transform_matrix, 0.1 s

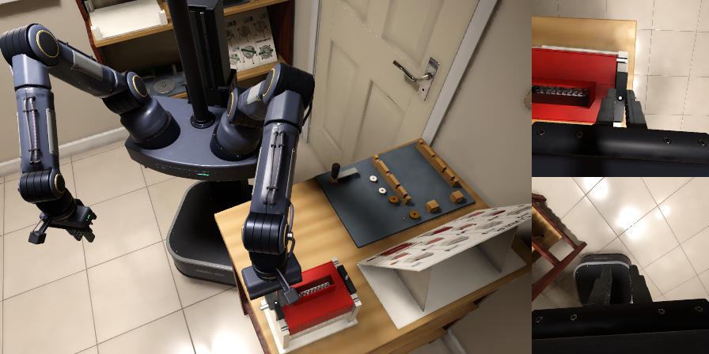R 504 -149 112, 0 0 -100, 5 -100 0, 24. L 596 385 171, 18 11 -98, 53 -85 0, 13. Base. Camera 875 444 969, -60 -15 -79, -21 98 -3
right matrix: 0.999 0.048 0.001 0.504 0.048 -0.999 -0.002 -0.149 0.001 0.002 -1.000 0.112; gripper: 0.024
left matrix: 0.828 0.533 0.176 0.596 0.521 -0.846 0.110 0.385 0.208 0.001 -0.978 0.171; gripper: 0.013
base: 0.000 0.000 0.000

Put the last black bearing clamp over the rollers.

left matrix: 0.827 0.533 0.176 0.596 0.522 -0.846 0.111 0.384 0.208 0.000 -0.978 0.165; gripper: 0.000
